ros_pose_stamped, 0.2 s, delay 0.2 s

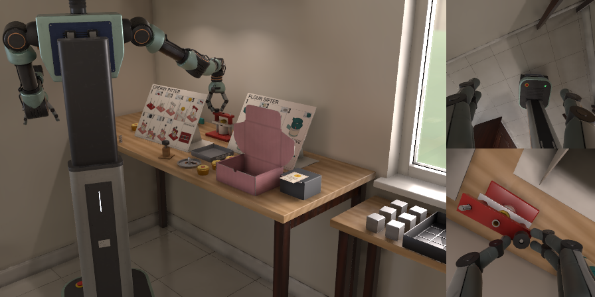R 414 -677 149, -1 0 -100, 50 87 0, 31, tips 0 -25 145, 12 24 147, -12 23 147. L 472 211 159, 0 0 -100, 0 -100 0, 126, tips 0 75 145, 12 -74 147, -12 -74 147. Base. Camera -2021 75 796, 90 -29 -32, -31 -95 -1
right_pose: {position: {x: 0.4138, y: -0.6766, z: 0.1490}, orientation: {x: -0.256, y: -0.967, z: -0.001, w: 0.003}}
right_gripper: {position: 0.0310}
right_thumb: {thumb_x: 0.0000, thumb_y: -0.0246, thumb_z: 0.1452}
right_index: {index_x: 0.0115, index_y: 0.0240, index_z: 0.1468}
right_middle: {middle_x: -0.0115, middle_y: 0.0231, middle_z: 0.1469}
left_pose: {position: {x: 0.4720, y: 0.2110, z: 0.1587}, orientation: {x: -1.000, y: 0.000, z: 0.001, w: 0.001}}
left_gripper: {position: 0.1261}
left_thumb: {thumb_x: 0.0000, thumb_y: 0.0751, thumb_z: 0.1454}
left_index: {index_x: 0.0115, index_y: -0.0741, index_z: 0.1465}
left_middle: {middle_x: -0.0115, middle_y: -0.0741, middle_z: 0.1465}
base: {forward: 0.0000, left: 0.0000, turn_left: 0.000}

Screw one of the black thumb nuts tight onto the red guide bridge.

right_pose: {position: {x: 0.4164, y: -0.6768, z: 0.1494}, orientation: {x: 0.209, y: -0.978, z: -0.005, w: 0.003}}
right_gripper: {position: 0.0307}
right_thumb: {thumb_x: 0.0000, thumb_y: -0.0247, thumb_z: 0.1460}
right_index: {index_x: 0.0115, index_y: 0.0233, index_z: 0.1467}
right_middle: {middle_x: -0.0115, middle_y: 0.0229, middle_z: 0.1470}
left_pose: {position: {x: 0.4719, y: 0.2111, z: 0.1587}, orientation: {x: -1.000, y: 0.000, z: 0.001, w: 0.001}}
base: {forward: -0.0001, left: 0.0000, turn_left: 0.000}
